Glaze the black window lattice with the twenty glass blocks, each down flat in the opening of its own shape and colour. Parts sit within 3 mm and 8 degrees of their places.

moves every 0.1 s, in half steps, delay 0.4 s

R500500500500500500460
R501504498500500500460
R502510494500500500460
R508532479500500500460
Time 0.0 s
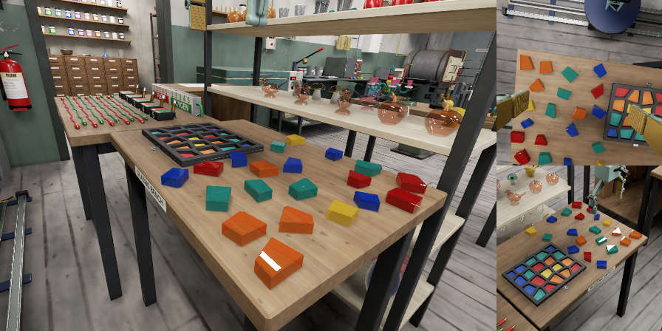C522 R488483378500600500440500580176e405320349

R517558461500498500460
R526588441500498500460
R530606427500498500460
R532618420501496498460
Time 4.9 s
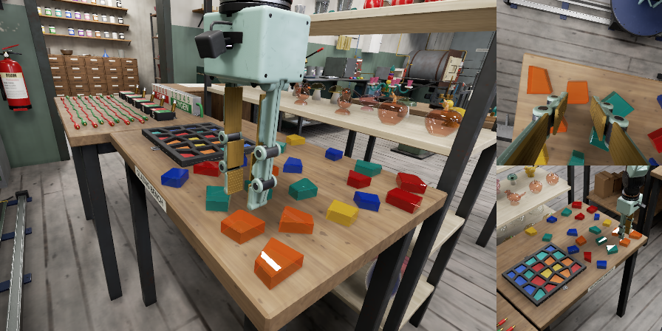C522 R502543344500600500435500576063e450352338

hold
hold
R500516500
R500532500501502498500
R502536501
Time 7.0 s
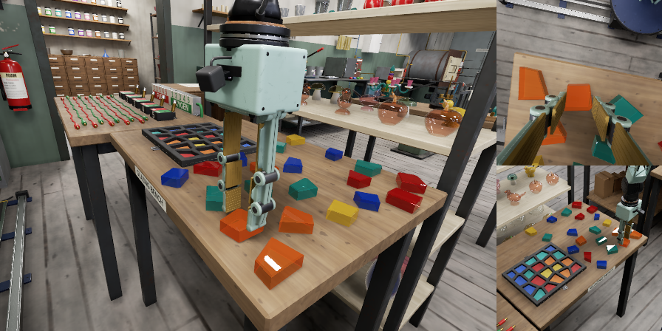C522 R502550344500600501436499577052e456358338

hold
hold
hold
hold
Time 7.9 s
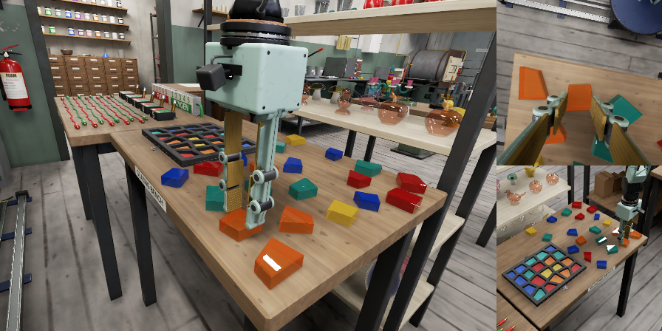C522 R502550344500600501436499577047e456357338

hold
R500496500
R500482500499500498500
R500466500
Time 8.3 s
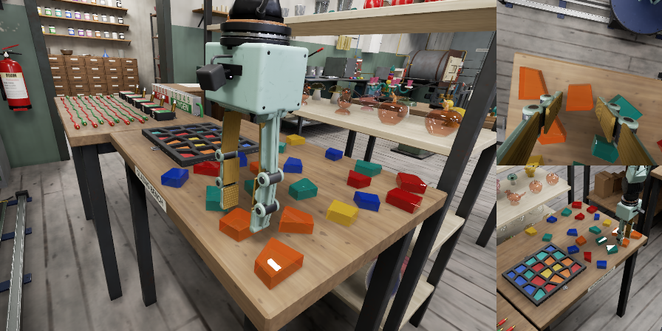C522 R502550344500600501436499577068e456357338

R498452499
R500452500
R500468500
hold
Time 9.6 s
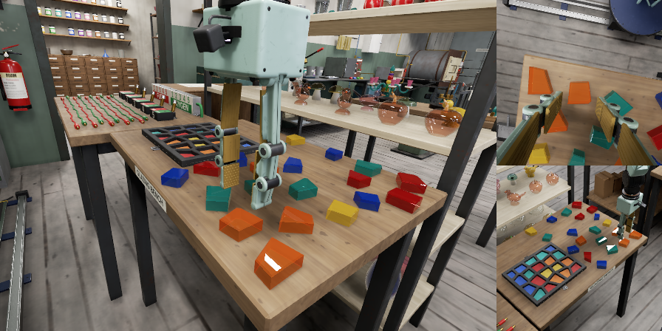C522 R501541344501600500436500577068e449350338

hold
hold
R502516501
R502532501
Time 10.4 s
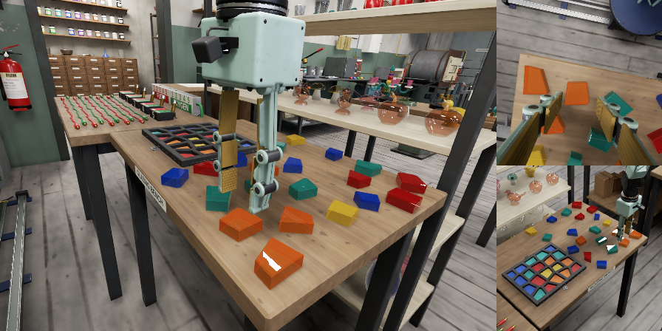C522 R501546345500600500435500576068e452354339

hold
R500500500
hold
R500500500500500500485
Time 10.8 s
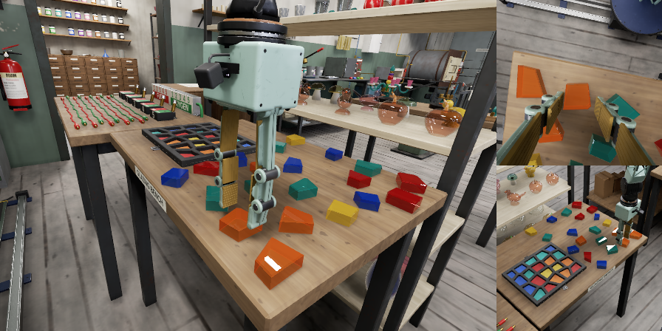C522 R501551345500600500435500576063e456358339

hold
hold
hold
hold
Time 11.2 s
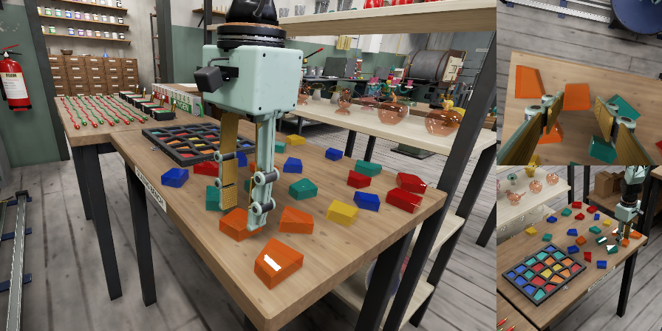C522 R501551345500600500435500576063e456358339

R500506500
hold
hold
R500500500
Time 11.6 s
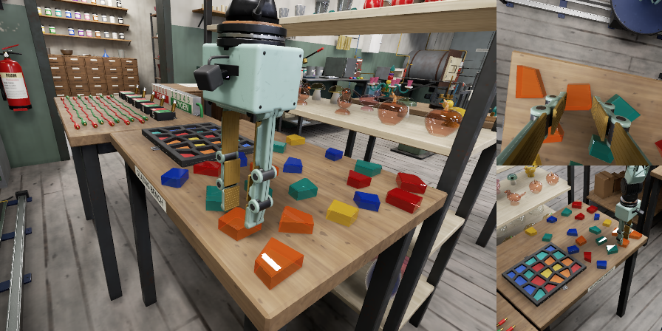C522 R501550345500600500435500576050e455357339

hold
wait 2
R500500500
hold
hold
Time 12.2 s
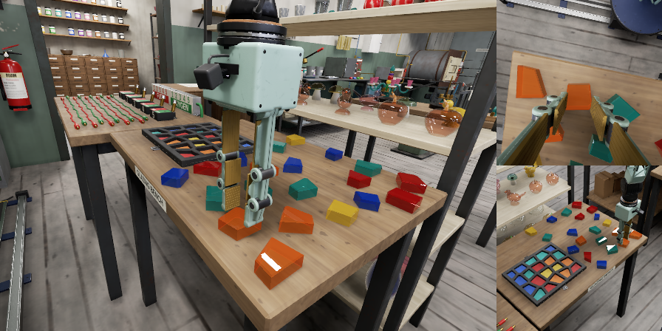C522 R501550345500600500435500576048e455357339

hold
R500500500500500500520
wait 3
R500496500
R500482500
R500466500
R500452500
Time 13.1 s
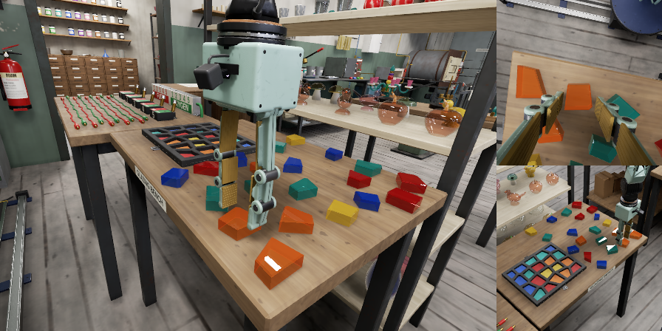C522 R501550345500600500435500576068e455357339

R500452500
R500470500
R500492500
hold
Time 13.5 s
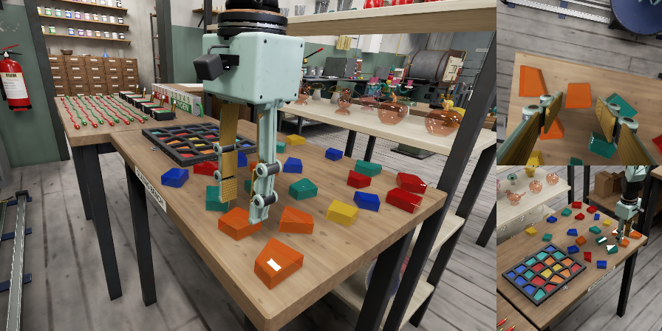C522 R501544345501600500435500576068e451352339

hold
R500502500
R499506502
R497508503
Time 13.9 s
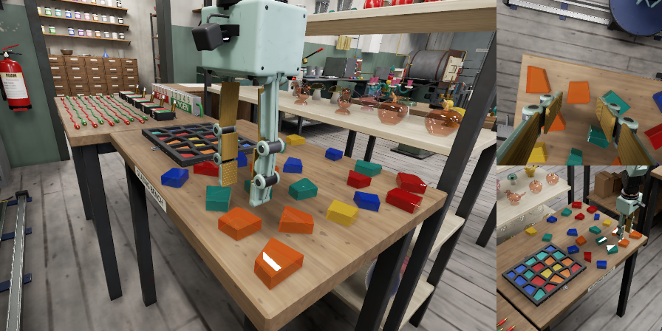C522 R501540345500600500435500576068e448350338

R497510503
R498510501500502500500
R500510500
R500506500
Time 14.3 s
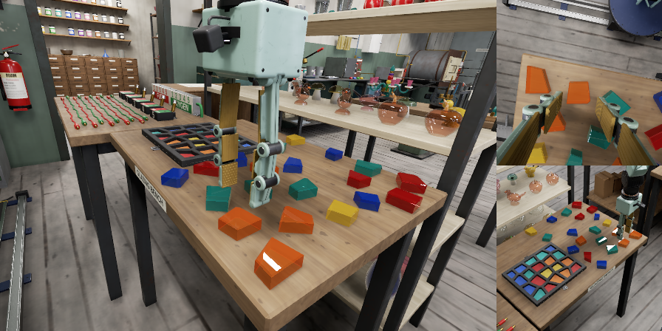C522 R501541345500600500435500576068e449350339

hold
hold
R500516500
R500532500
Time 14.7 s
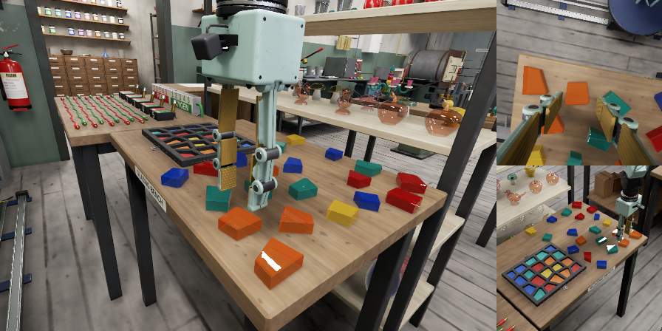C522 R500543345500600500436500577068e450352339

R500538500
R500528500500500500495
R500518500
R500512500
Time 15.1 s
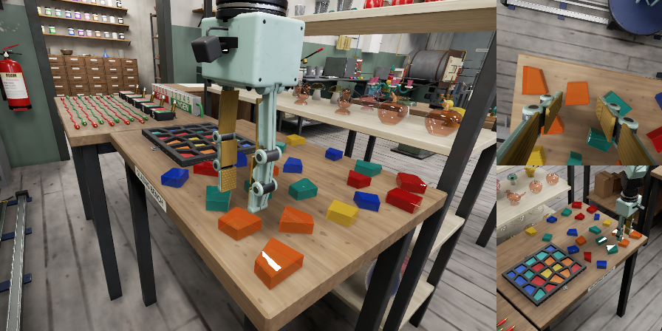C522 R500546345500600500436500577068e452354339

R500504500
hold
hold
R500500500501500498485
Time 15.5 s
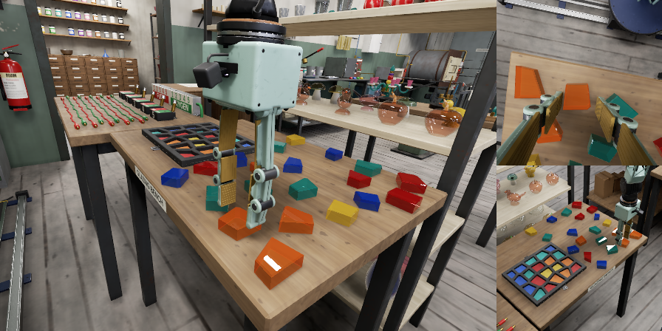C522 R500551345500600500436500577063e455357340

hold
hold
hold
hold
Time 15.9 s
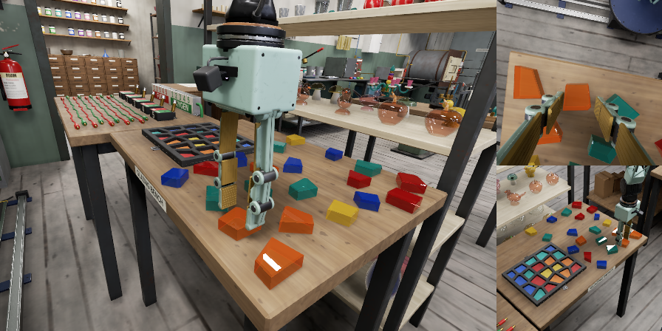C522 R500551345500600500436500577055e455357340

hold
R500500500500500500495
hold
hold
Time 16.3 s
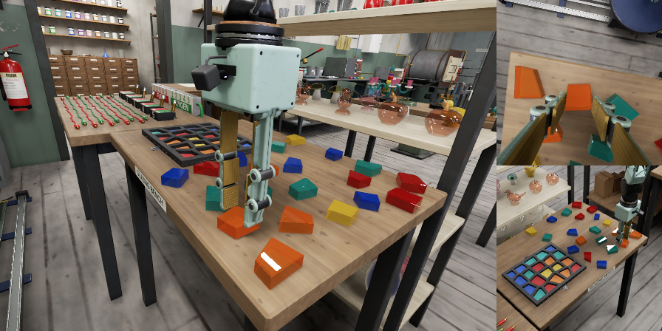C522 R500551345500600501436500577052e455357339

hold
hold
hold
R500502500500500500520
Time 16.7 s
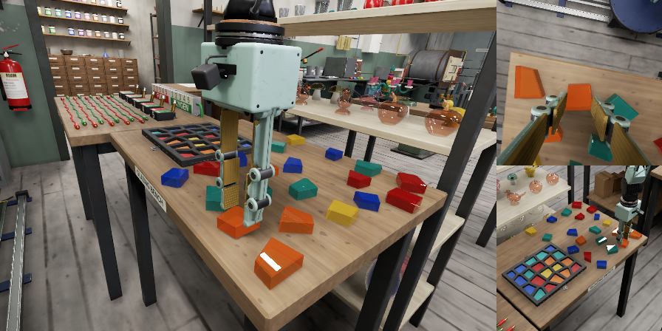C522 R500550345500600501436500577047e455357339

hold
hold
hold
hold
hold
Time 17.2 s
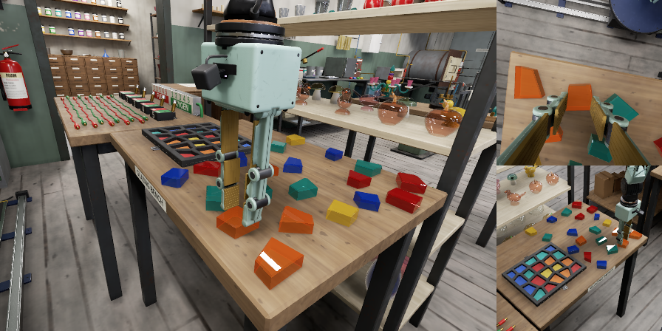C522 R500550345500600501436499577053e455357339

R502490501
R499474502
R499458502
R498448499
R500456500
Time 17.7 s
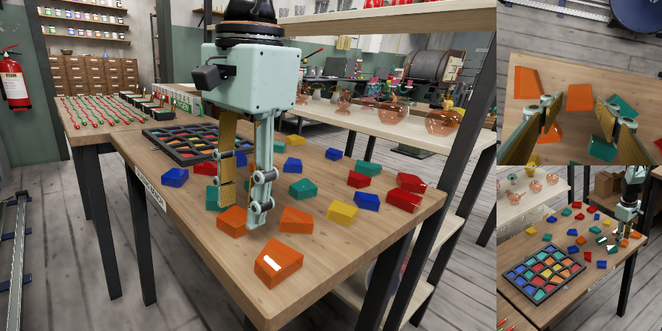C522 R500550345500600501436500577067e455357339

R500478500
hold
hold
hold
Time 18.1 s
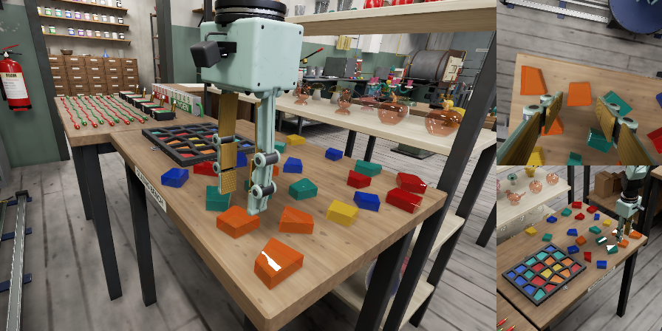C522 R500541346501600501436500577067e448350339

R495504497498494499497
R489506493498490499500
R484508490500486500500
R483510487500482500500
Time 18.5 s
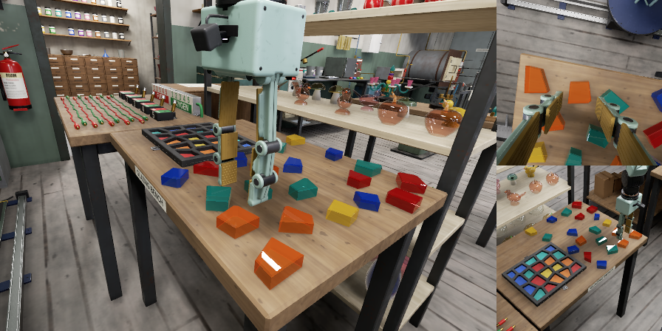C522 R500540346500600501436500577067e448349339

R485510488500486500500
R491508494500492500500
R497504497
R498502499
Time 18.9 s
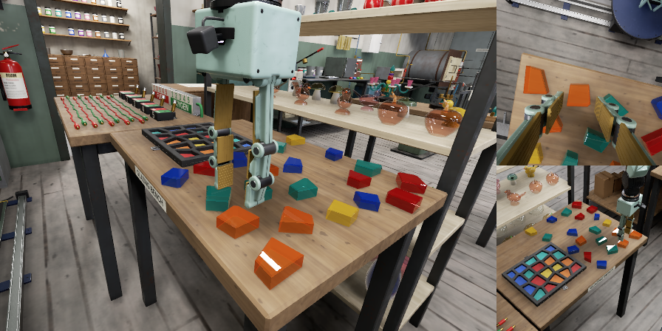C522 R497541343501600500428500569064e448350338

hold
hold
R500516500
R500532500
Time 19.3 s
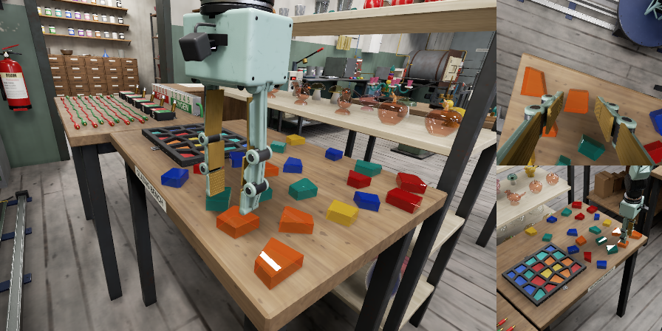C522 R496543343501600500426500567064e449350337

R500538500
R500530500500498500496
R500520500
R500512500500500500500
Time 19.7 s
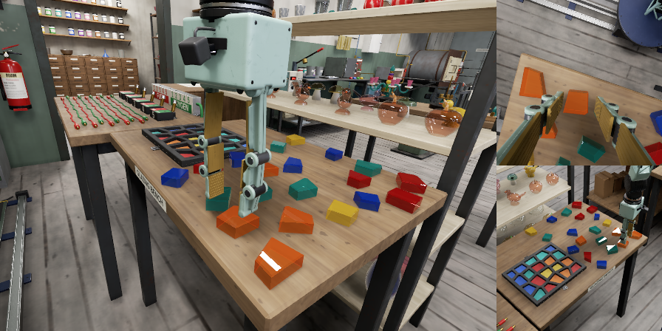C522 R496547343500600500426500567064e451352337

hold
R500500500
R500502500500500500485
hold
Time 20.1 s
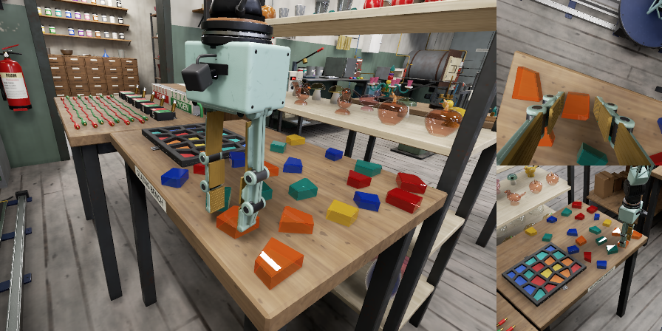C522 R496551342500600500425500566060e454356338

hold
hold
hold
hold
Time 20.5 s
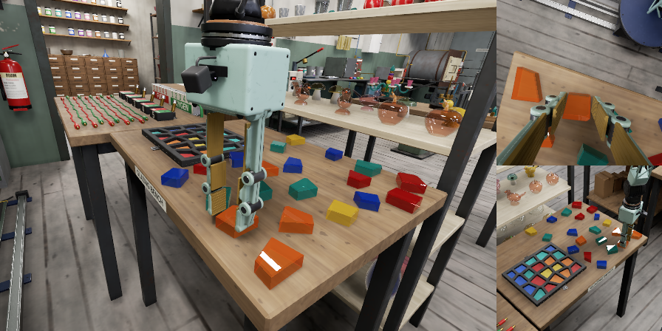C522 R496551342500600500425500566048e454356338

R500500500
hold
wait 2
R500500500
hold
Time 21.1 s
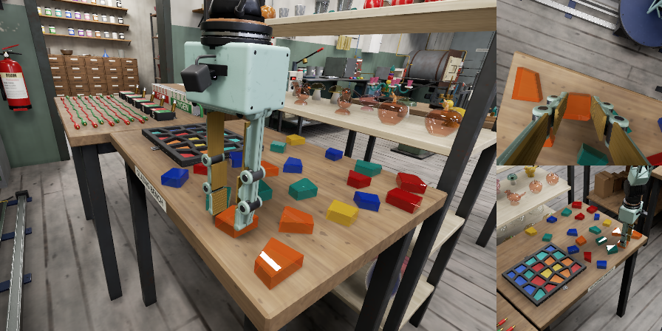C522 R496550342500600500425500566046e454356338

hold
hold
hold
R500500500500500500520
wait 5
R500492500
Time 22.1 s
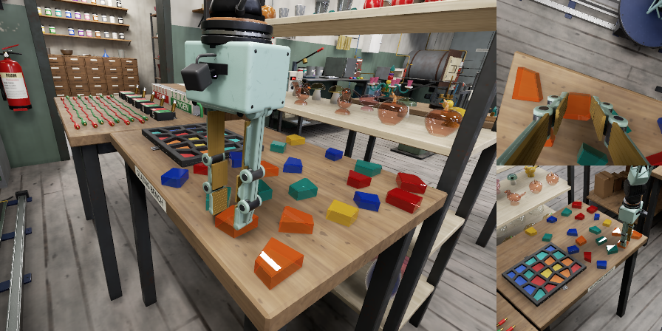C522 R496550342500600500425500566063e454356338

R500476500
R500458500
R500448500
R500456500
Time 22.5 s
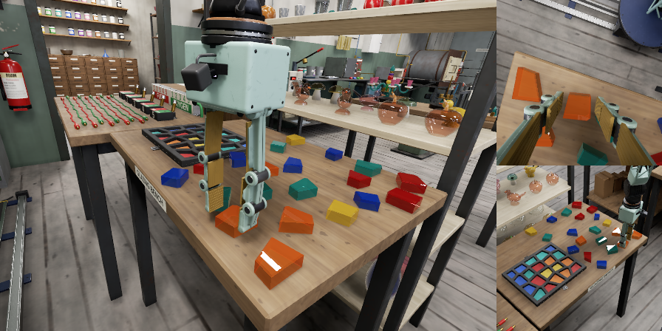C522 R496550342500600500425500566065e454355338

hold
R500498500
hold
hold
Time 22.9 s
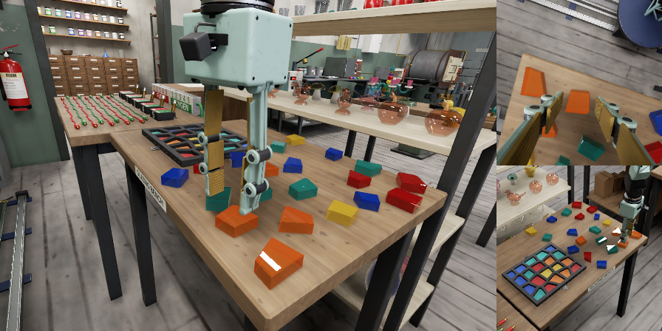C522 R496540342501600500425500566065e447348337

R500502500
R499506502
R499508502
R499510502500498500500
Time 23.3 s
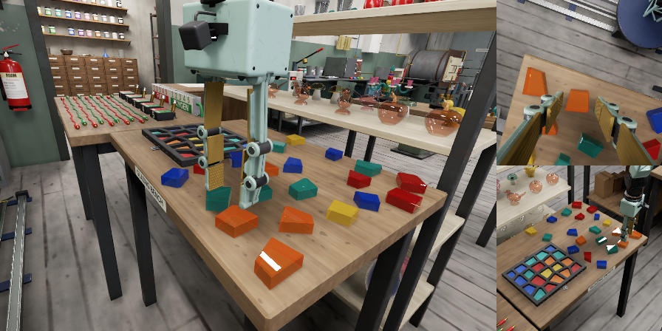C522 R496540342500600500425500566065e447348337

R498510501
R499510502
hold
hold
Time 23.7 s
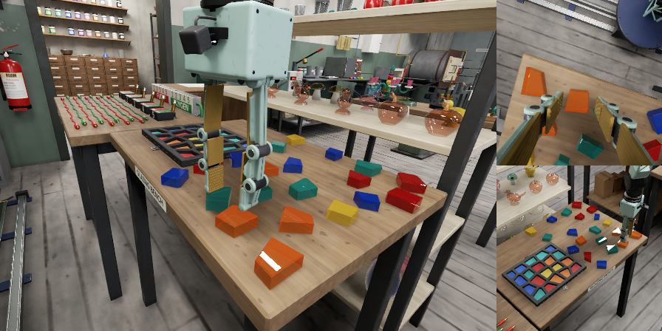C522 R496541343500600500425500566065e448349337

hold
hold
R498516499
R498532499
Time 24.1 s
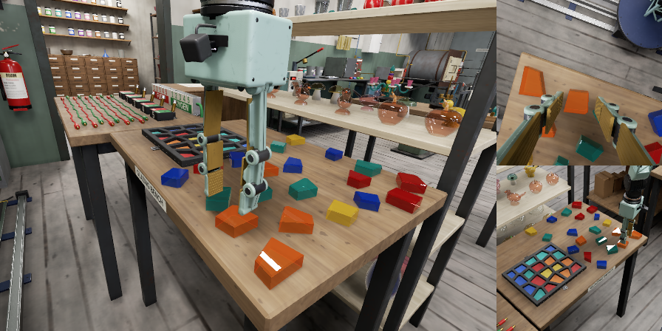C522 R496543343500600500425500566065e449350337

R500538500
R500530500500500500495
R500518500
R500512500
hold
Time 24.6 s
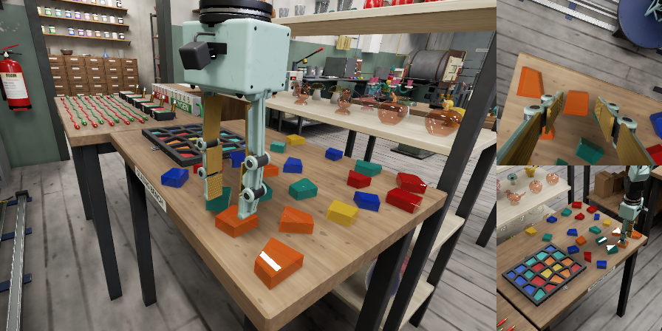C522 R496547343500600500425500566065e452354338

R500502500
hold
R500500500500500500485
hold
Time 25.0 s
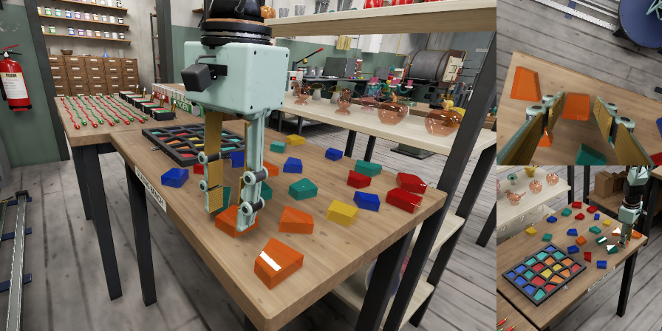C522 R496551343500600500425500566060e454356338

hold
hold
hold
hold
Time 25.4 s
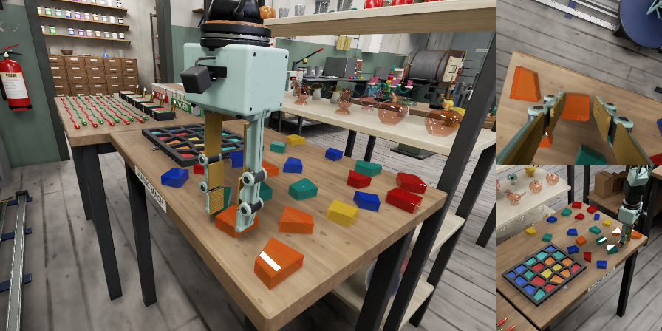C522 R496551343500600500425500566049e454356338

R500504500500500500517
hold
hold
hold
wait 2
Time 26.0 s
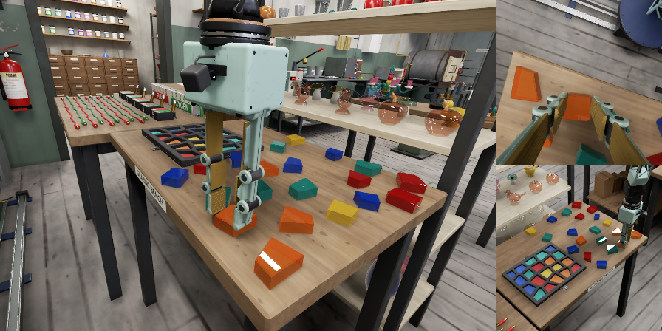C522 R496551343500600500425500566055e454356338

R500490500
R500470500
R500454500
R500446500
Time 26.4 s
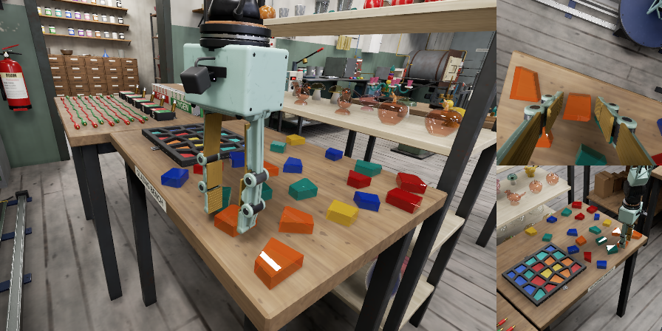C522 R496551343500600500425500566065e454356338

R500456500
hold
R500498500
hold
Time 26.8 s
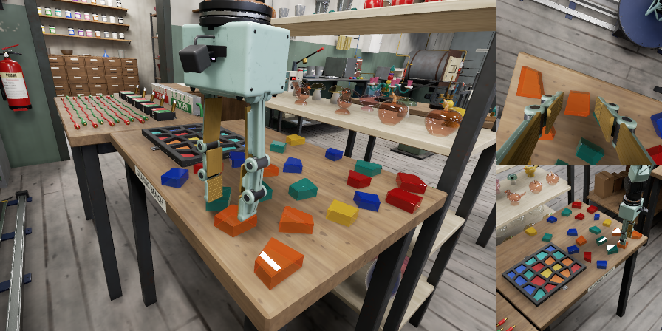C522 R496541343501600500425500566065e449350337

hold
R499502502
R499506502
R499508502500498500500
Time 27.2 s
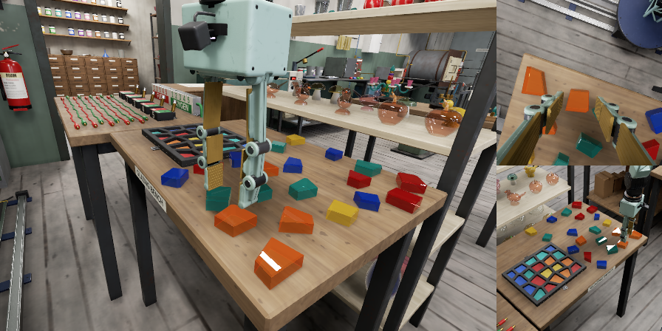C522 R495540343500600500425500566065e447348337

R499510502
R498510501
R498510501
hold
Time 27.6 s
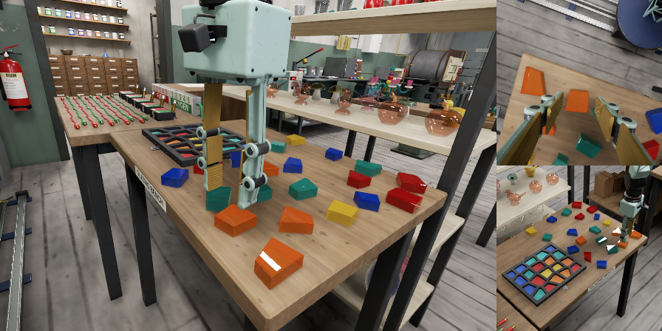C522 R495541343500600500424500565065e447349337

hold
hold
hold
R500516500
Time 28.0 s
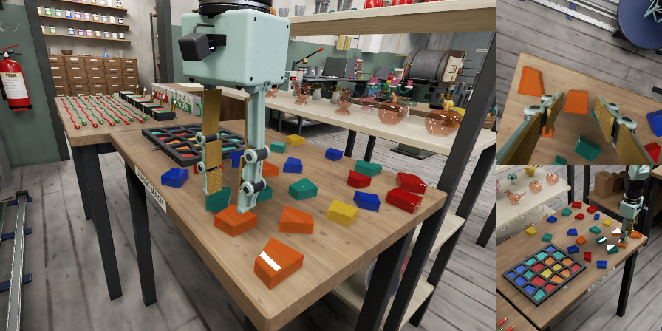C522 R495543343500600500424500565065e449350338

R500532500
R502538501
R501530498500500500495
R500518500
R500512500
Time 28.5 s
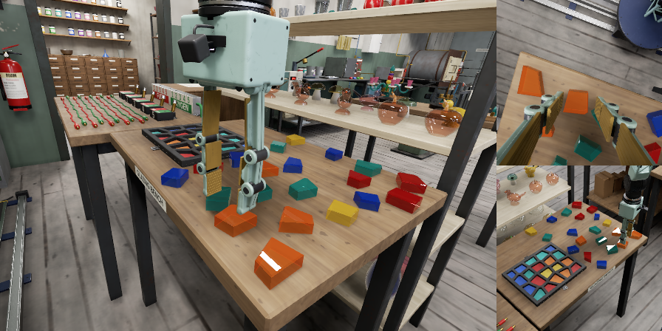C522 R495545343500600500424500565065e451352338

hold
hold
hold
R500500500500500500485
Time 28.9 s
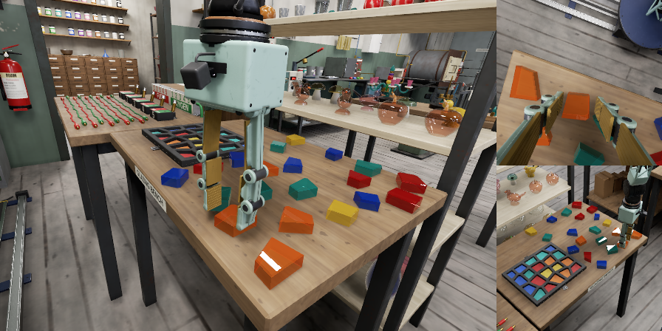C522 R495551343500600500424499565060e454356338

hold
hold
hold
hold
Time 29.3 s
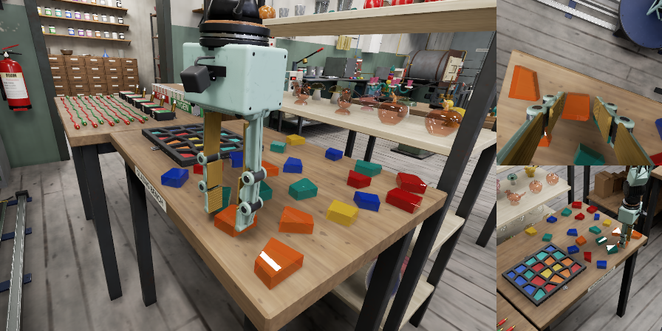C522 R495551343500600500424500565057e454356338

hold
R500500500
hold
hold
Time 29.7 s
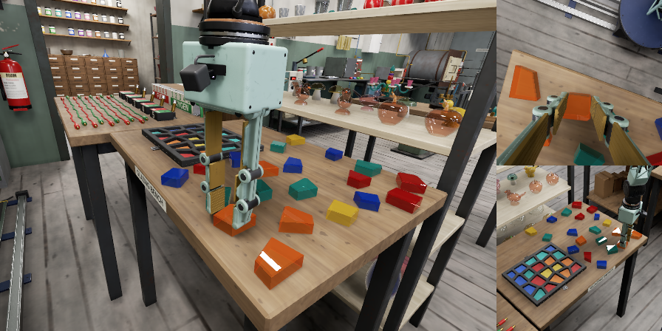C522 R495551343500600500424500565047e454356338

hold
R500502500500500500520
hold
hold
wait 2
